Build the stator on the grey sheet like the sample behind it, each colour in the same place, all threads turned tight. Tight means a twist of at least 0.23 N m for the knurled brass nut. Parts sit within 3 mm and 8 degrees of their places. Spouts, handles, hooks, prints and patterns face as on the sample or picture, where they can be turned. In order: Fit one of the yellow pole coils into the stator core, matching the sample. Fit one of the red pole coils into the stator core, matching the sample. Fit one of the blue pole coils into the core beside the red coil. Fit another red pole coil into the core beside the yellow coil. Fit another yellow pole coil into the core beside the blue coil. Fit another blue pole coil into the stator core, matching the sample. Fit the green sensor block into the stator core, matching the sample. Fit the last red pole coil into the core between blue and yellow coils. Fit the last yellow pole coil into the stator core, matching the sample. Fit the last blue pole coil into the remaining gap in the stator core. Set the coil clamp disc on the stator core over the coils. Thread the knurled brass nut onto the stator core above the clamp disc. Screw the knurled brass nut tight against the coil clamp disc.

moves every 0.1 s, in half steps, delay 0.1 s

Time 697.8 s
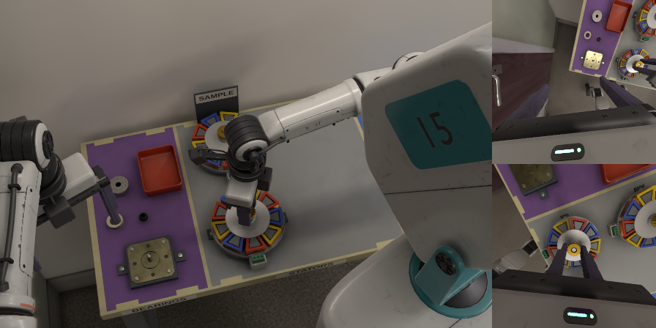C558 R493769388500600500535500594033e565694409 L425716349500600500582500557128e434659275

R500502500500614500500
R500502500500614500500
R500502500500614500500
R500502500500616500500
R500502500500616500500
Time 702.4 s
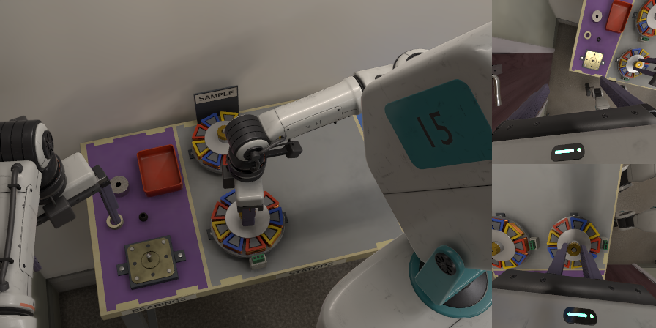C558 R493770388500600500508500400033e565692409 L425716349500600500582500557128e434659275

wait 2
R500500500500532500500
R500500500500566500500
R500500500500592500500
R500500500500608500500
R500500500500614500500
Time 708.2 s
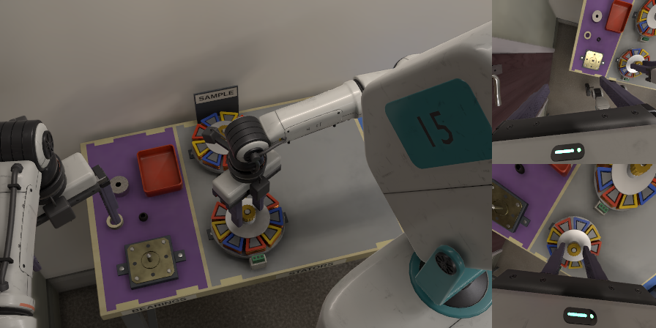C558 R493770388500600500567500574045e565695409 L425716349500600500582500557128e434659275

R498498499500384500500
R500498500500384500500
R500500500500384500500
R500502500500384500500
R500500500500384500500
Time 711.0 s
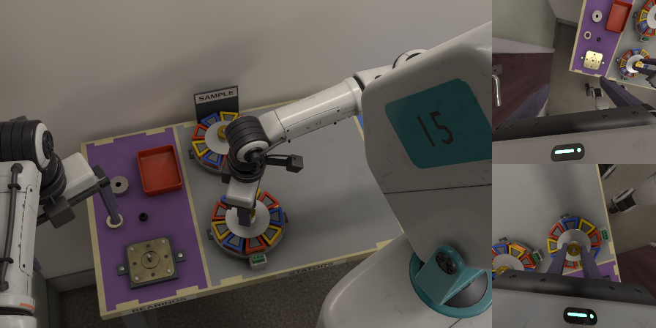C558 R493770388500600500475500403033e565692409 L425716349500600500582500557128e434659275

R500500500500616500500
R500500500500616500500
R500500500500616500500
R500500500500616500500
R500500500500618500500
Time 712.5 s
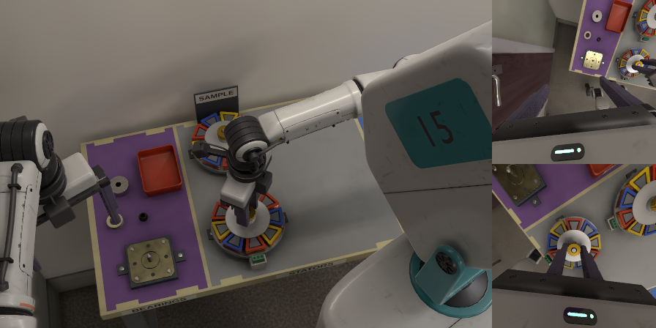C558 R493770388500600500552500585033e565695409 L425716349500600500582500557128e434659275

R500500500500616500500
R500500500500616500500
R500500500500616500500
R500500500500616500500e502498501
R500500500500618500500
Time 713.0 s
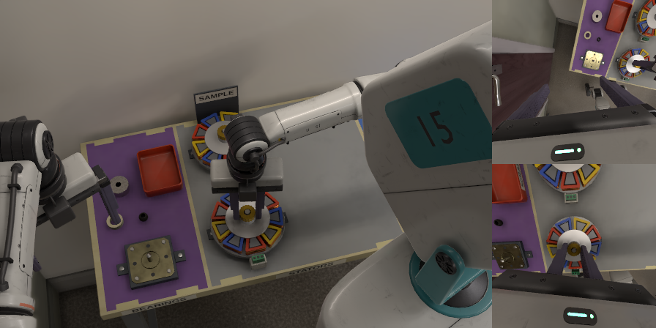C558 R493770388500600500600500492033e566696409 L425716349500600500582500557128e434659275

R500500500500614500511
R500500500500592500500
R500500500500564500500
R500500500500534500500
hold
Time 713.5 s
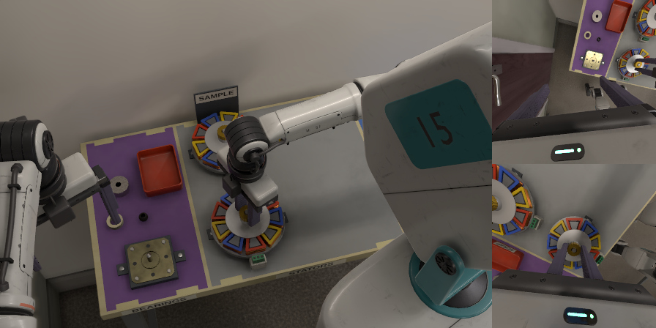C558 R493770388500600500554500416039e566697409 L425716349500600500582500557128e434659275

hold
hold
hold
R500500500500470500500
R500500500500436500500
R500500500500412500500
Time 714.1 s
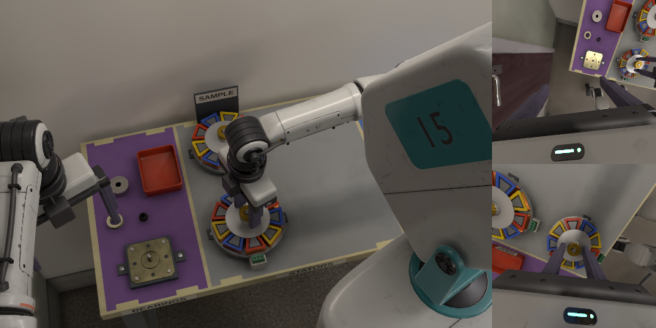C558 R493770388500600500558500418044e566697409 L425716349500600500582500557128e434659275

R500500500500396500500
R498500499500390500500
R498500499500388500500
R500500500500388500500
R502500501500388500500
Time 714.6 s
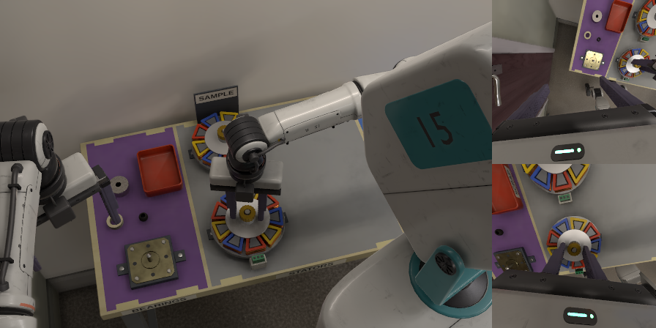C558 R493770388500600500600500501044e565696408 L425716349500600500582500557128e434659275

R500500500500388500500
R500498500500388500500
R500498500499388502500
R500500500499388502500
R500502500500390500500
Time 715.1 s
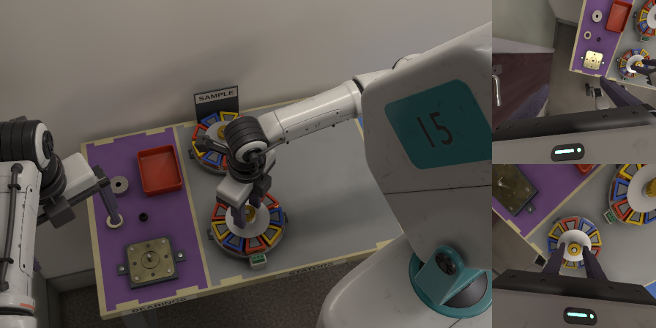C558 R493770388500600500547500588044e565694409 L425716349500600500582500557128e434659275

R500500500500390500500
R500500500500388500500
R500500500500388500500
R500500500500388500500
R500500500500388500500
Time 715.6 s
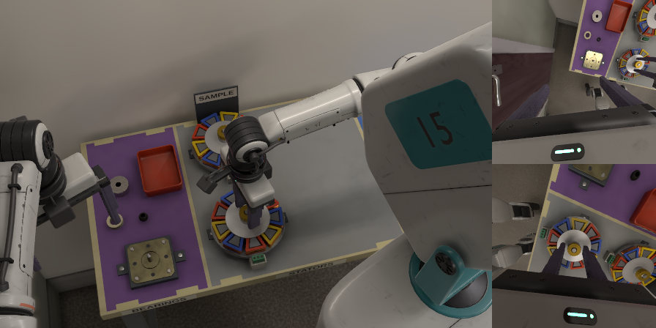C558 R493770388500600500446500584044e565693409 L425716349500600500582500557128e434659275

R500500500500388500500
R500500500500388500500
R500500500500388500500
R500500500500388500500
R500500500500390500500
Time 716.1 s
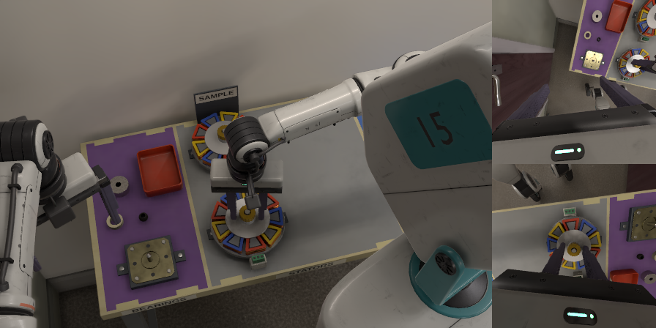C558 R493770388500600500400500492044e565693409 L425716349500600500582500557128e434659275

R500500500500394500483
R499500502500412500500
R499500502500438500500
R500500500500466500500
hold
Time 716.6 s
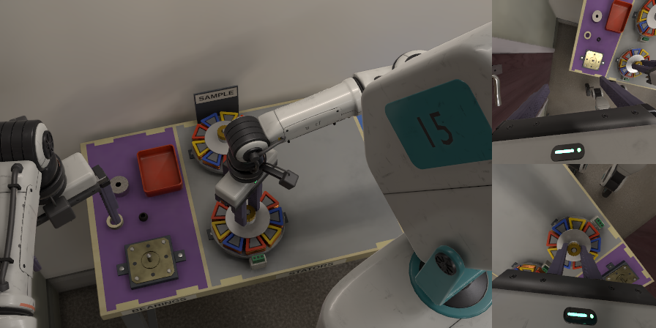C558 R493770388500600500438500421032e565692409 L425716349500600500582500557128e434659275

hold
hold
hold
R500500500500532500500
R500500500500566500500
R500500500500590500500
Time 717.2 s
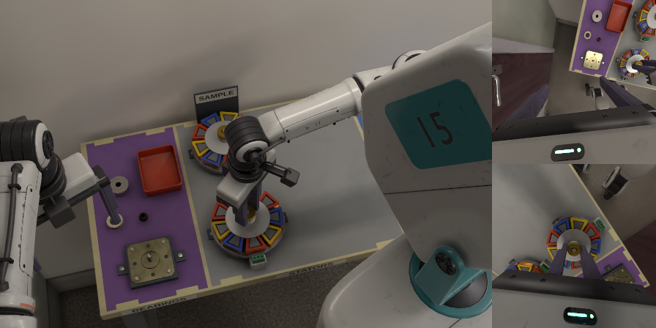C558 R493770388500600500438500421032e565692409 L425716349500600500582500557128e434659275

R500500500500606500500
R500500500500612500500
R500500500500612500500
R500500500500614500500
R500500500500614500500
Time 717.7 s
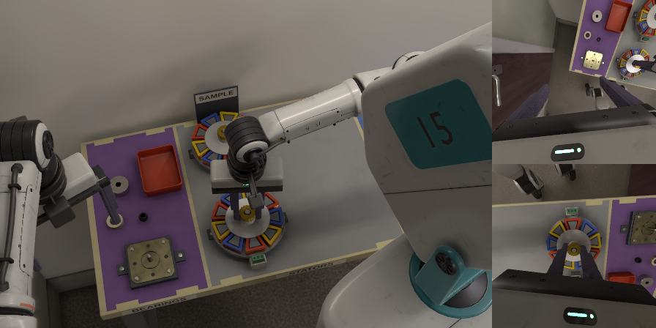C558 R493770388500600500400500497032e565693409 L425716349500600500582500557128e434659275

R500500500500614500500
R500500500500614500500
R500500500500614500500e500496500
R500500500500616500500
R500500500500616500500
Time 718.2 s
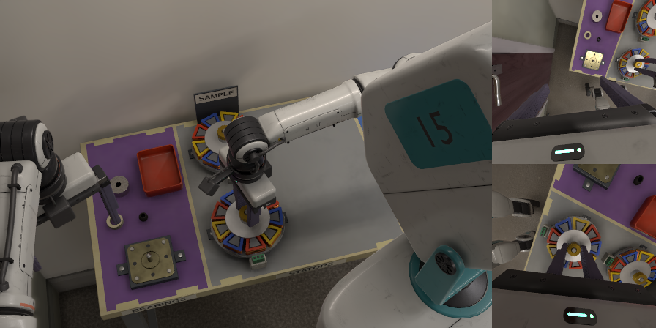C558 R493770388500600500459500591034e565694409 L425716349500600500582500557128e434659275

R500500500500616500500
R500500500500618500500
R500500500500616500500
R500500500500616500500
R500500500500618500500
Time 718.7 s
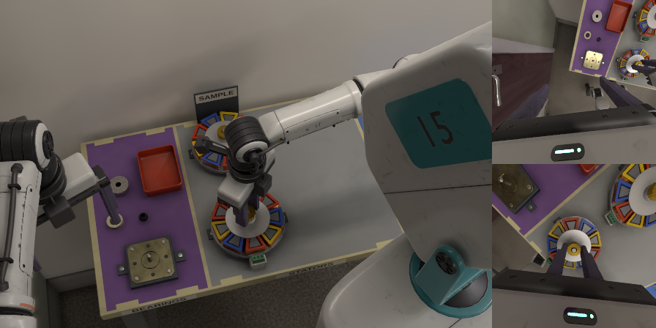C558 R493771388500600500561500579034e565695409 L425716349500600500582500557128e434659275

R499500502500616500500
R499500502500612500504
R500500500500592500500
R500500500500566500500
R500500500500536500500
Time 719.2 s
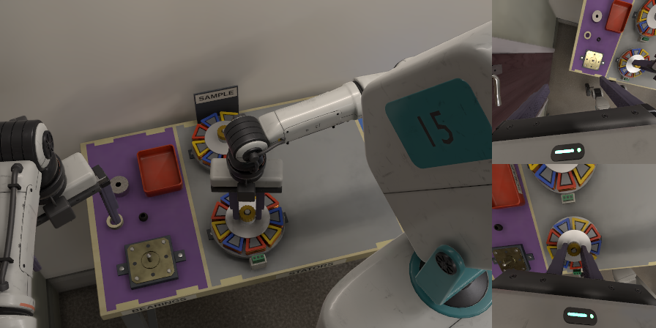C558 R493771388500600500600500490034e565696408 L425716349500600500582500557128e434659275

R500500500500514500500
hold
hold
R500500500500500500504
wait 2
R500500500500514500500
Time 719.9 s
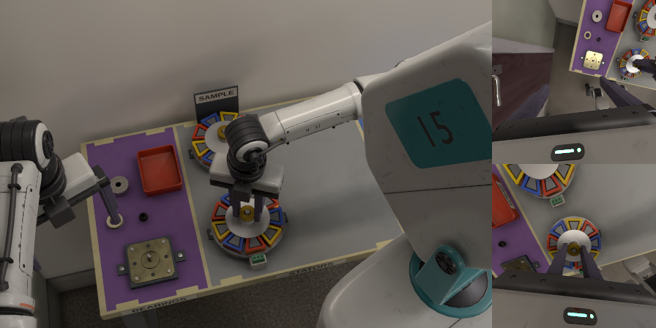C558 R493771388500600500597500474033e565696409 L425716349500600500582500557128e434659275

R500500500500526500500
R500500500500520500500
hold
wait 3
R500500500500502500515
hold
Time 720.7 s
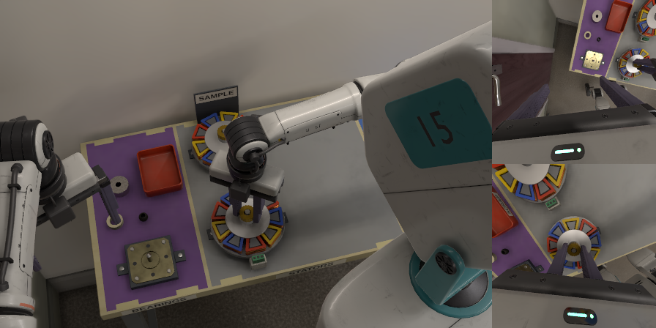C558 R493771388500600500593500463032e566696409 L425716349500600500582500557128e434659275

hold
hold
hold
hold
R500490500
R503478502
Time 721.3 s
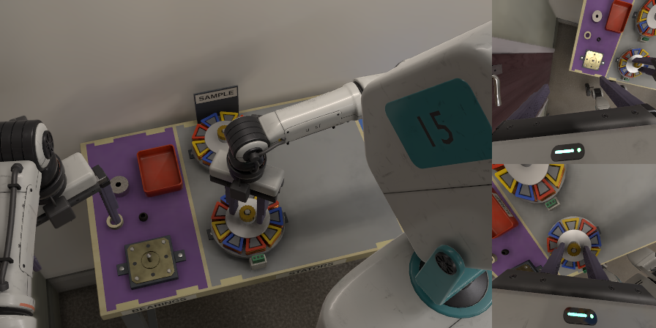C558 R493770388500600500593500463047e566696409 L425716349500600500582500557128e434659275

R517460508
R532446514500500500515
R551440526
R569444534500500500540
R578452539498500499540
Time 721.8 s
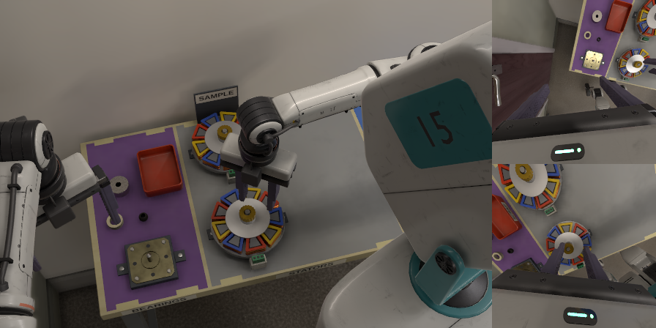C558 R500759392499600500593501463047e573691413 L425716349500600500582500557128e434659275

R580458540500500497529
R574470535
R561480528
R540490517
R520496510
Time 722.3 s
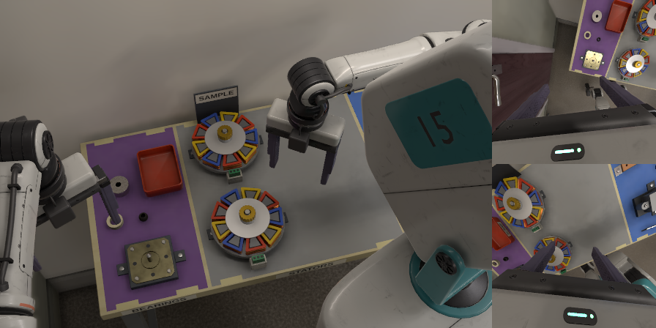C558 R520749401499600500593501463093e593686420 L425716349500600500582500557128e434659275

hold
R502500501500500500500
R500500500
hold
hold
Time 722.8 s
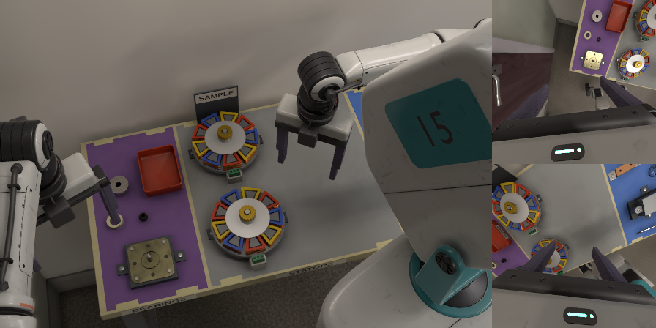C558 R523748403500600500593500463093e596686420 L425716349500600500582500557128e434659275

hold
hold
hold
hold
hold
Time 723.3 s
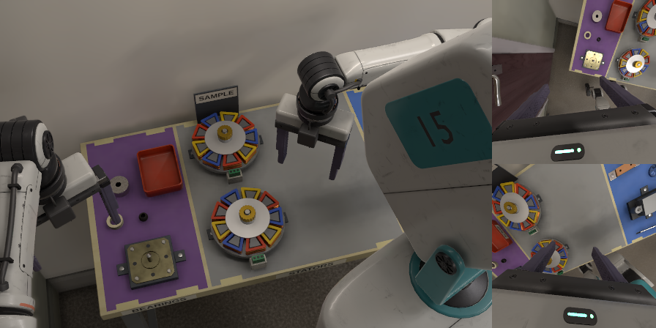C558 R523748403500600500593500463093e596686420 L425716349500600500582500557128e434659275

hold
hold
hold
hold
hold
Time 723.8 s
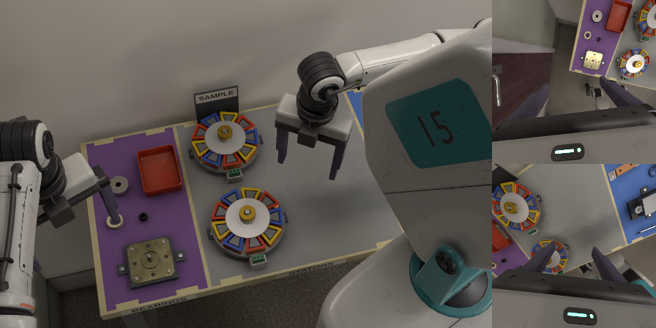C558 R523748403500600500593500463093e596686420 L425716349500600500582500557128e434659275

done
